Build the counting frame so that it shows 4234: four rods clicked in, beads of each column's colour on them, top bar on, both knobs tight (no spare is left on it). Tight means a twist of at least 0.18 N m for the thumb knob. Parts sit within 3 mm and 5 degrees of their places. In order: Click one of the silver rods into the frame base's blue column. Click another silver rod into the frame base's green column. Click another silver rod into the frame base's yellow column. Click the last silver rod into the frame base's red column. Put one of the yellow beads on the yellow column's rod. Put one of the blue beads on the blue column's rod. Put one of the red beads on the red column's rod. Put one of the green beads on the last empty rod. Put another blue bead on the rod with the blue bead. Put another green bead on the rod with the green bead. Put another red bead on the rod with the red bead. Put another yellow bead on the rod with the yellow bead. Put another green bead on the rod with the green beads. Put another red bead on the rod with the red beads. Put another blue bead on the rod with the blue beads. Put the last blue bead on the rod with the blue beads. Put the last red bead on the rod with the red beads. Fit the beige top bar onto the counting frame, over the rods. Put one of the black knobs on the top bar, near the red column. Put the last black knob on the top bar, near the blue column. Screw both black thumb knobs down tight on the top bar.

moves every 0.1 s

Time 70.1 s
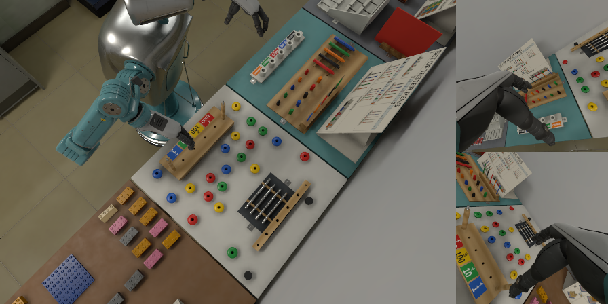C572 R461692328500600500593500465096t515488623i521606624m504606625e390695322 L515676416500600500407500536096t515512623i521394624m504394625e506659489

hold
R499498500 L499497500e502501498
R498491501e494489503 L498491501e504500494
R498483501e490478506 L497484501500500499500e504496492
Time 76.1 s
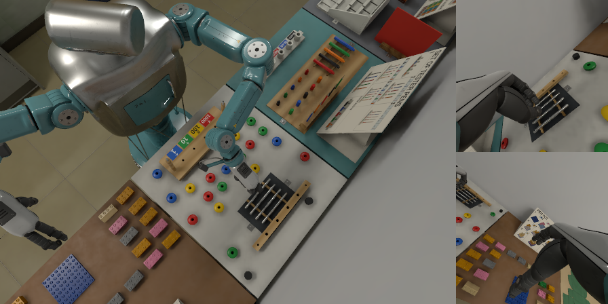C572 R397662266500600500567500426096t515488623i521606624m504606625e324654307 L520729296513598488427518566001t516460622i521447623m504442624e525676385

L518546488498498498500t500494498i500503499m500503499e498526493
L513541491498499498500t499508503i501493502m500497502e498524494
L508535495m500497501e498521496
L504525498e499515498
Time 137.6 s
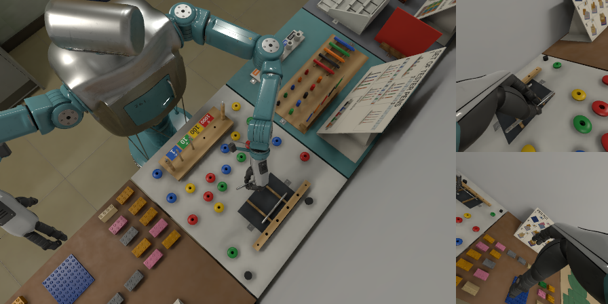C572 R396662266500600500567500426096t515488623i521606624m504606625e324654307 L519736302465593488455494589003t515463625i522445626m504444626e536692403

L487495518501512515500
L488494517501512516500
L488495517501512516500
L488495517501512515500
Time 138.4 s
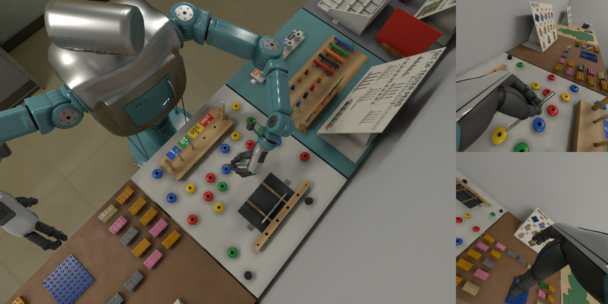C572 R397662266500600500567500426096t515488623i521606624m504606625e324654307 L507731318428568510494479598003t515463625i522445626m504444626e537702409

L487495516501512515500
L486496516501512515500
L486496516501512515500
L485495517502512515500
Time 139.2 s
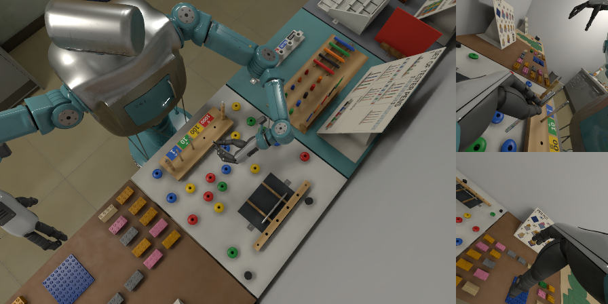C572 R397662266500600500567500426096t515488623i521606624m504606625e324654307 L495726332414534538534483592003t515463625i522445626m504444626e534712407

L483495519502512515500
L482495519502512516500
L482494520501512515500
L482495520501512514500
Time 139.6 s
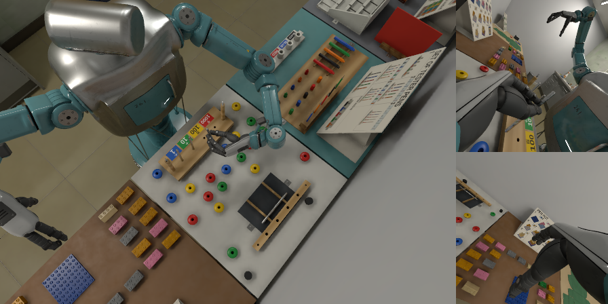C572 R397662266500600500567500426096t515488623i521606624m504606625e324654307 L488723341417514553553491585003t515463625i522445626m504444626e531718406

L483501518501510512500
L484509516501507509500
L488512512500504505500
L494512506e494513504
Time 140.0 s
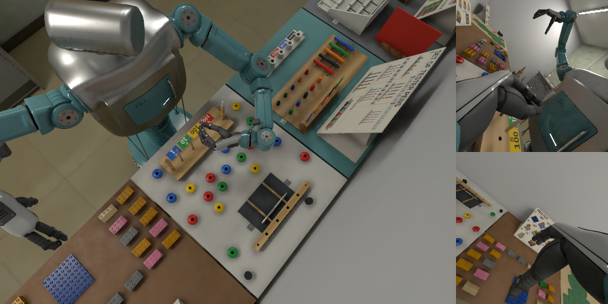C572 R397662266500600500567500426096t515488623i521606624m504606625e324654307 L481723349423501564564499577003t515463625i522445626m504444626e528724408

L498508502
hold
L500501500500500500500
hold
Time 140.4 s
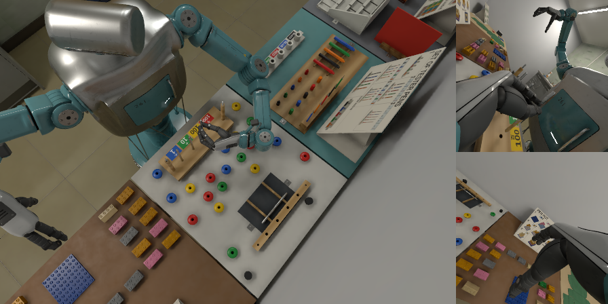C572 R396662266500600500567500426096t515488623i521606624m504606625e324654307 L480726350423501564564500577003t515463625i522445626m504444626e527727408

hold
L500503500501500500500
L500505499502500499500
L501507499
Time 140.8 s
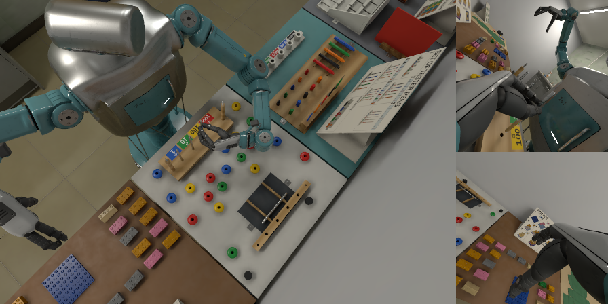C572 R397662266500600500567500426096t515488623i521606624m504606625e324654307 L480727350423500564564499577003t515463625i522445626m504444626e527727408

L501506500501500499500
Li499512495m501505497
L500501500
hold
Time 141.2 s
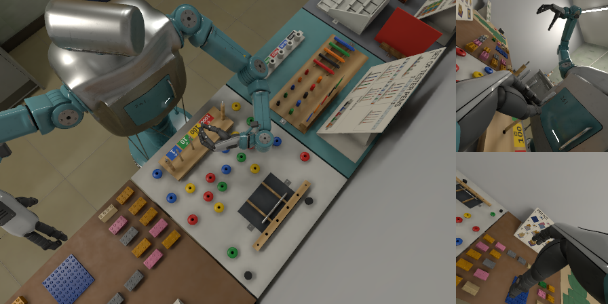C572 R397662266500600500567500426096t515488623i521606624m504606625e324654307 L480729350423500564564497577003t515463625i522446626m504444625e527727408

hold
L500500500502500498500
L500501500503500496500
L500501499503500497500
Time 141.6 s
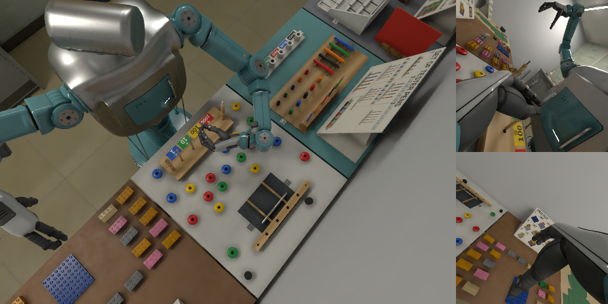C572 R397662266500600500567500426096t515488623i521606624m504606625e324654307 L480729350423501564564494577003t515463625i522447626m504444625e527727408

L500502499
L500502500
L500503501
hold
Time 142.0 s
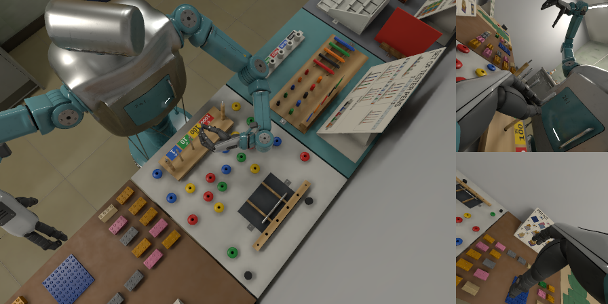C572 R397662266500600500567500426096t515488623i521606624m504606625e324654307 L480730350423501564564492577003t515463625i522447626m504444625e527727408

L500502500
Lt503482494i498510496m500504499
hold
hold
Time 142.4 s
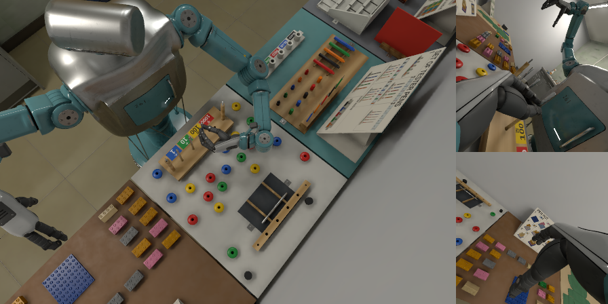C572 R397662266500600500567500426096t515488623i521606624m504606625e324654307 L480731350423501564564492577003t514463625i521446626m504444625e527727408

L500503500t504475490i499515494m500507497
L500506500t505468485i498519491m501510495
L500508500i498520490
L500509500t505468485i496521490
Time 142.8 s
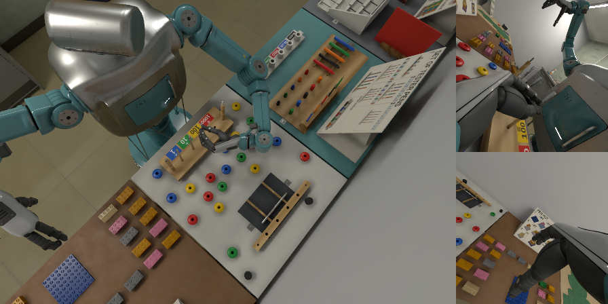C572 R397662266500600500567500426096t515488623i521606624m504606625e324654307 L480733350423501564564492577002t515462625i524447626m505444625e526728408

L499512500
L499513500
L500511500
hold
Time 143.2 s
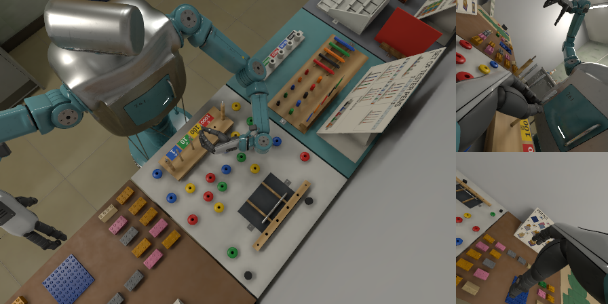C572 R396662266500600500567500426096t515488623i521606624m504606625e324654307 L480736350423500564564493577002t518462625i521446626m505444625e525729407

hold
hold
L500503500t498475490i499517493m499507497
L500500500t497480493i499513495m499505498
Lt497484494i498511495m499504498
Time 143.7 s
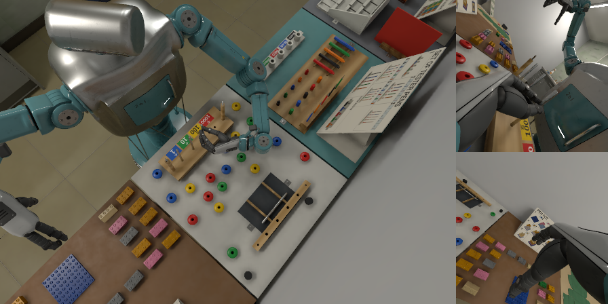C572 R397663266500600500567500426096t515488623i521606624m504606625e324654307 L480736350423500564564493576003t518463625i523446626m505444625e525729407

L500499500t497486495i497509496
L500498500t497488496i499507497m500503499
L500497500t497489497i500506498
L499495501t498490497m500503499
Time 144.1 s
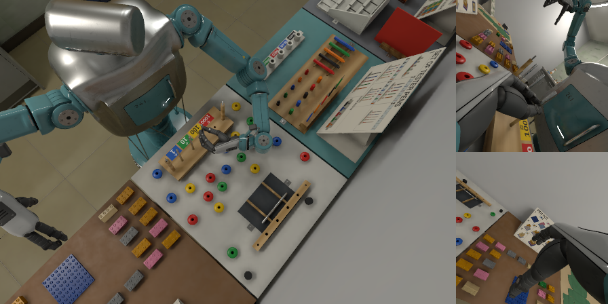C572 R397662266500600500567500426096t515488623i521606624m504606625e324654307 L480735350423501564564492577004t515463625i521445626m504443626e526729408

L499493501t499491498i500505499
Lm500503499
Lt503492498
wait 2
Lt502496499i500502499m500501499
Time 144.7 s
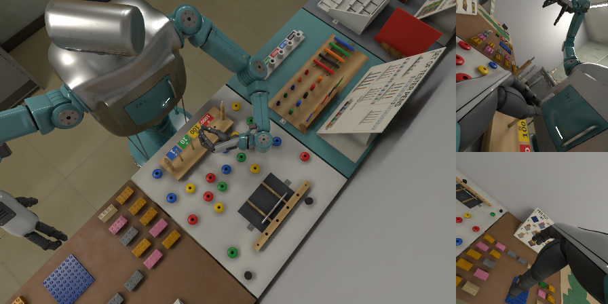C572 R397662266500600500567500426096t515488623i521606624m504606625e324654307 L480733350423501564564492577004t512463625i521445627m504443626e526728408

L500498499t499500500i499500500m500501500
Lt500501500i500499500m500499500
L501499499t501501500i500498500m500498500
L504496497t501502500i500498500m500497500
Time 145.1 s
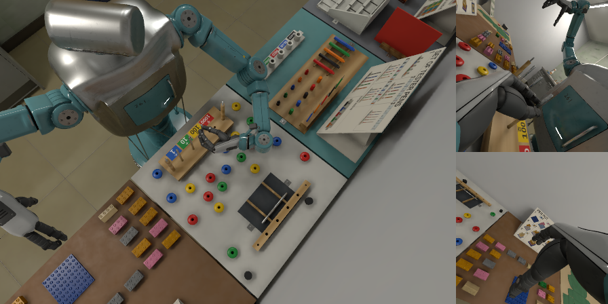C572 R396662266500600500567500426096t515488623i521606624m504606625e324654307 L480733350423501564564492576007t511465626i521444627m504442626e526728408

L508491493t501503500i500497500m500497500e503491493
L512482489t501505499i500494499m500495499
L516475486500499498500t502502499i500496499m500498499
L519479482499495493500t503500499m500500499
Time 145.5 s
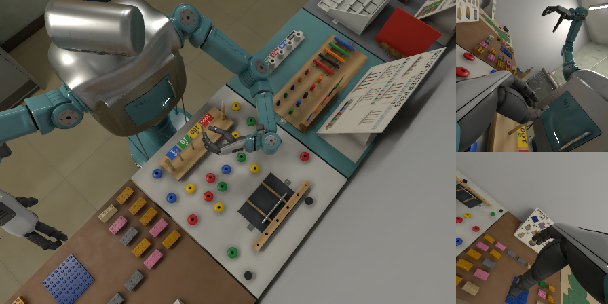C572 R396662266500600500567500426096t515488623i521606624m504606625e324654307 L486725344422503563563491577015t513468625i521439626m504438625e527723404

L521489479498491488500
L521498479498489485500i500501500
L519503479499488485500
L518504480499488485500
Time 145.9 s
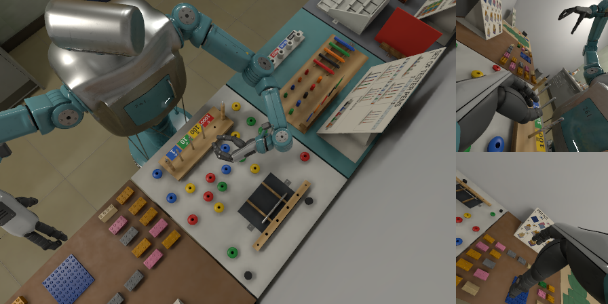C572 R397662266500600500567500426096t515488623i521606624m504606625e324654307 L494725335416521550546481587013t515467624i521439626m504439625e530715401

L517504481498488484500
L517504482498488484500e508483504
L516504482498488485500
L515503482498488485500
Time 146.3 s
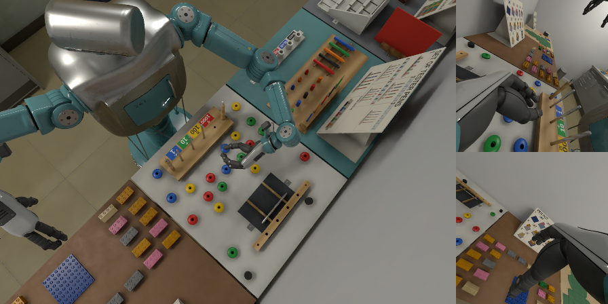C572 R397662266500600500567500426096t515488623i521606624m504606625e324654307 L501727326415541534526475593013t515467624i521440626m504439625e533709402

L515503483498488484500
L515503483498488484500
L514503483498488484500
L514503484499488485500
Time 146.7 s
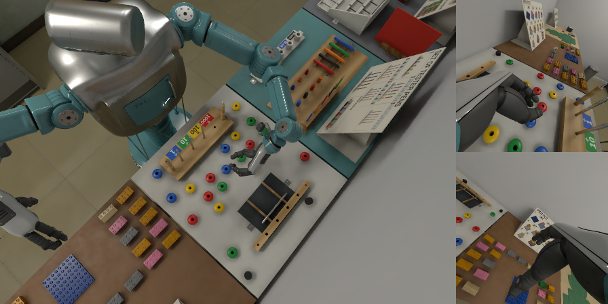C572 R397662266500600500567500426096t515488623i521606624m504606625e324654307 L507729319422558520506474596013t515467624i521440626m504439625e535704403

L514503484499488485500
L513504484498488485500
L512503483498489484500
L512504484498488484500
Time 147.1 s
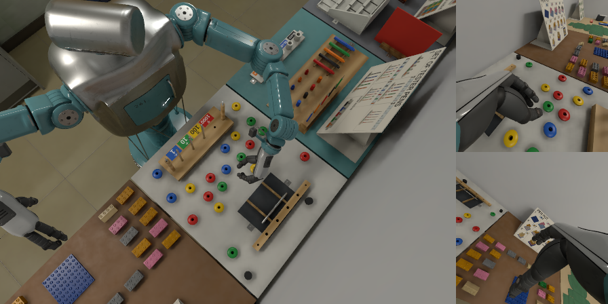C572 R397662266500600500567500426096t515488623i521606624m504606625e324654307 L514731311436577505481478596013t515467624i521440626m504439625e536700404

L513503483498488484500e501486498
L513504483498488485500e500486496
L512504483498488485500
L512504483498488484500
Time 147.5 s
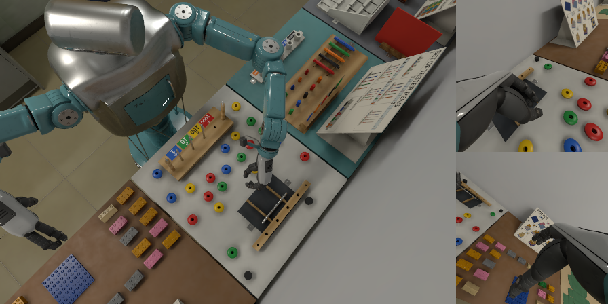C572 R397662266500600500567500426096t515488623i521606624m504606625e324654307 L520733303455589493461487591013t515467624i521440626m504439625e536694402

L513504482498489484500
L513505482499489485500
L513505482499488485500
L513505481498488484500
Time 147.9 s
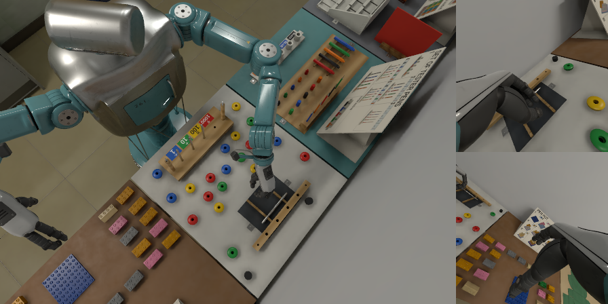C572 R397662266500600500567500426096t515488623i521606624m504606625e324654307 L527736295478596486444500583013t515467624i521440626m504439625e533691396

L514505480498488484500
L514506480498488484500
L514506479498488484500
L515506479499488484500e481499473
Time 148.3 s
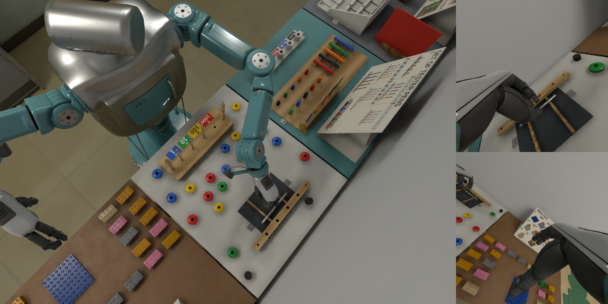C572 R397662266500600500567500426096t515488623i521606624m504606625e324654307 L534738286503598481433516572013t515467624i521440626m504439625e528691387

L515509479499489485500e478501471
L513516482499491488500
L509524487499494492500
L505524493
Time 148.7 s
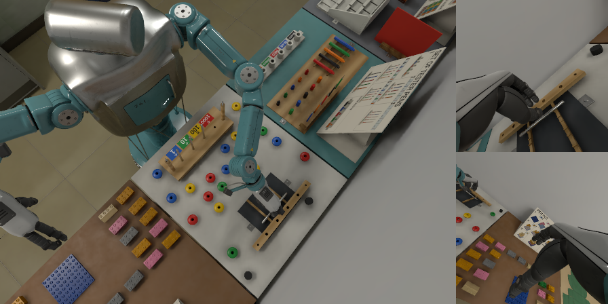C572 R396662266500600500567500426096t515488623i521606624m504606625e324654307 L539745279520596482428527564013t515467624i521440626m504439625e519694377

L503518498
L501510500
hold
hold
hold
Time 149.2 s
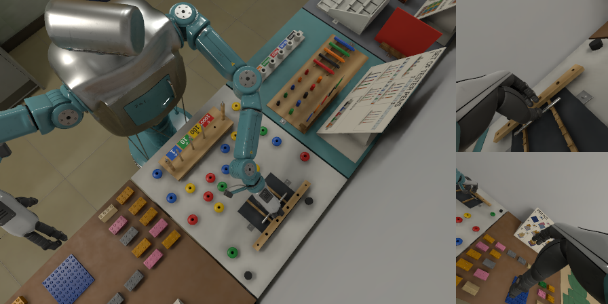C572 R396662266500600500567500426096t515488623i521606624m504606625e324654307 L539749279520596481428527564013t515467624i521440626m504439625e518697376

L501504500500500499500
L502509500
L502514499
L503516498500499500500
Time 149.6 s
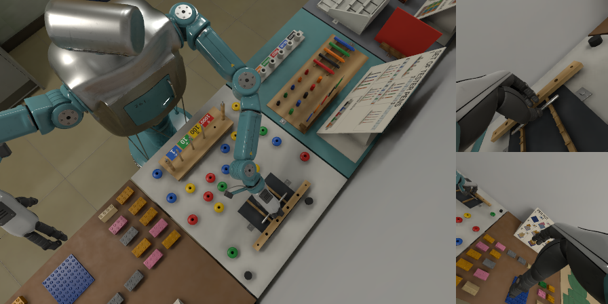C572 R397662266500600500567500426096t515488623i521606624m504606625e324654307 L540751279521596481428528564013t515467624i521440626m504439625e517699376

L503514498
L502510498
hold
hold
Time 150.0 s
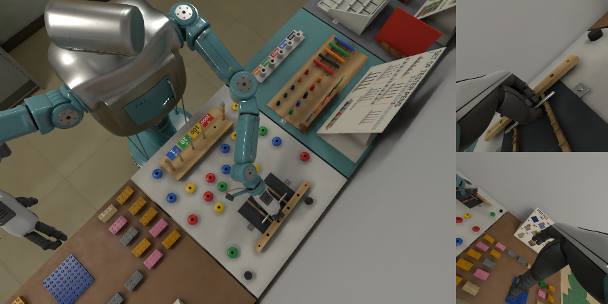C572 R396662266500600500567500426096t515488623i521606624m504606625e324654307 L541756278521596482428528563013t515467624i521440626m504439625e515701375

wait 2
Lt500498501i500503500m500502501
L500502500t500496500i500506500m500504500
Lt500495500m500505500
L501502499t500494500i500506500m500505500
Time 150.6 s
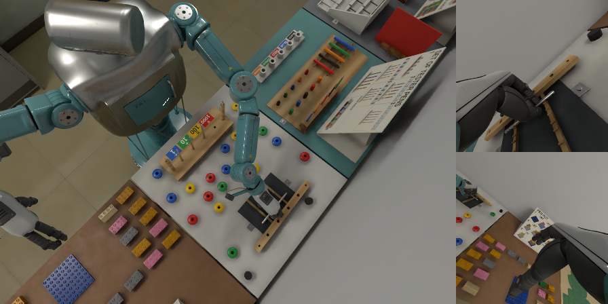C572 R396662266500600500567500426096t515488623i521606624m504606625e324654307 L541756278521596482428528563006t515464625i521443626m504443625e515701375

Lt500500499i500501499m500505500
Lt501496498i500504498m500500499
Lt501491496i499507497m501501498
L500502500t502485495i499509497m501502498
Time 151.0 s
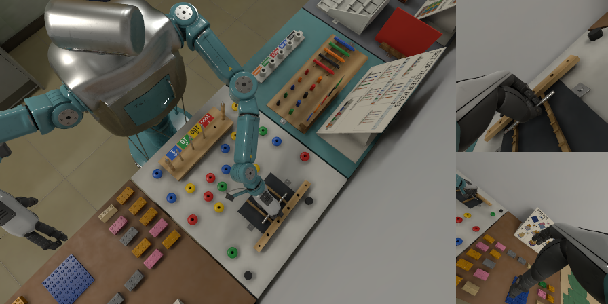C572 R396662266500600500567500426096t515488623i521606624m504606625e324654307 L541756278521596482428528563005t515464624i521445625m504444625e515701375

hold
Lm500503499
hold
Lt501488496i500509496
L500500500
L500493500
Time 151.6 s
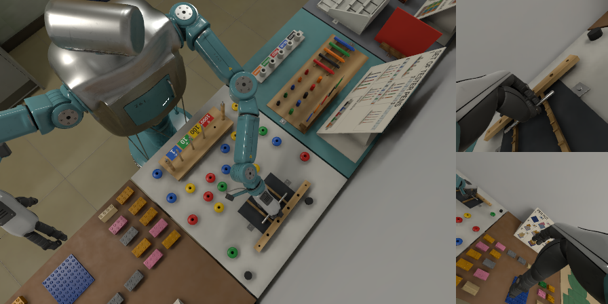C572 R396662266500600500567500426096t515488623i521606624m504606625e324654307 L541756278521596482428528563003t515463624i522445625m504444625e515701375

L500484500500501500500
L498473504500502502500e512482507
L496468509500504505500e518478514
L492473517500507510500e525482524
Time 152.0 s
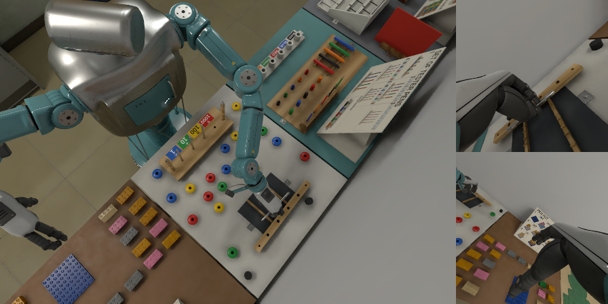C572 R396662266500600500567500426096t515488623i521606624m504606625e324654307 L540747280517597481429526565003t515463624i522445625m504444625e520695378

L488481525500509514500
L486488529499511516500
L486490528499511516500
L486491528499511516500
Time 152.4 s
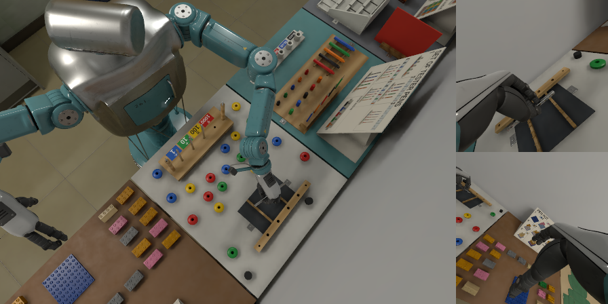C572 R397662266500600500567500426096t515488623i521606624m504606625e324654307 L535741289497598479434514574003t515463624i522445625m504444625e531692392

L486492527499512516500t502487496i499508497m500504498
L487493526500512516500
L488493525500511517500e511501528
L488493524499511517500e509502525
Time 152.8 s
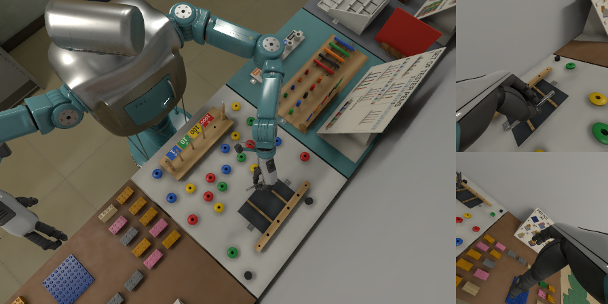C572 R397663266500600500567500426096t515488623i521606624m504606625e324654307 L527737302469593481447500585003t515463624i522445625m504444625e537693405

L488493524499512517500
L487494524499512516500
L488495524500511516500
L488495523500511517500
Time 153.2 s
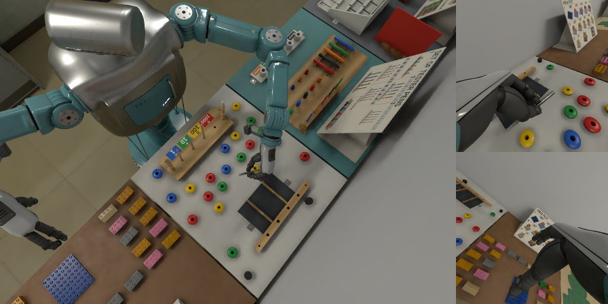C572 R396662266500600500567500426096t515488623i521606624m504606625e324654307 L521734313446583487463490592003t515463624i522445625m504444625e539696414

L488494522499512517500
L488494523499512516500
L488495523499511516500
L488495522499511516500
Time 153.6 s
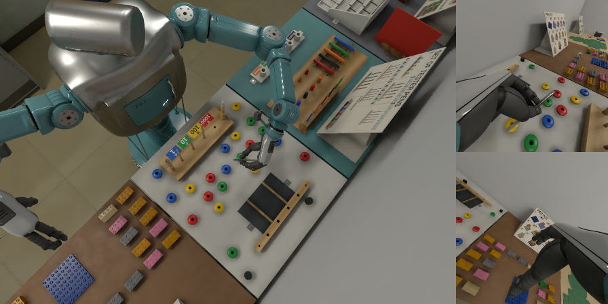C572 R397662266500600500567500426096t515488623i521606624m504606625e324654307 L515731323427568496481485597003t515463624i522445625m504444625e540702420

L488495522500511516500
L487495523500511516500
L487495523499511516500
L486495523499512516500e498510505
